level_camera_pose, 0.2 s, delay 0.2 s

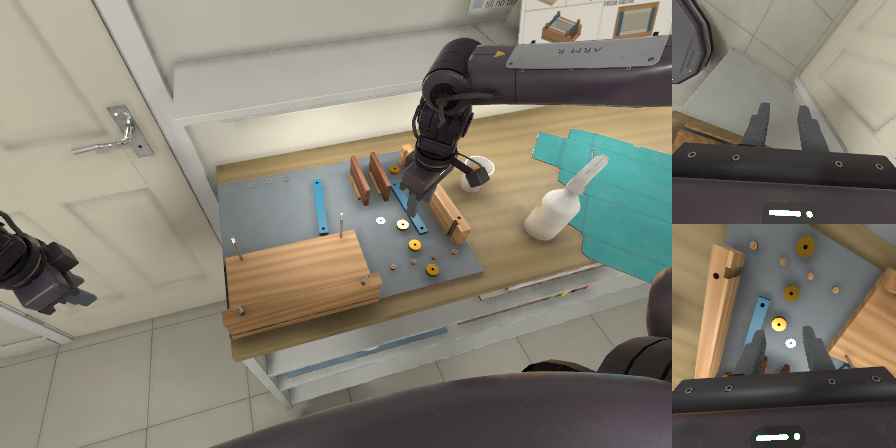R 173 521 431, 2 100 0, -69 2 -72, 42. L -429 510 233, -5 98 17, -72 -15 68, 32. Base. Head -16 54. Camera 660, 0 81 59, 100 0 0
R543630358502600500431502428042 L393628308495598517428485568032 B500500500 E500500

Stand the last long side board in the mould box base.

R559634373500600500410500457042
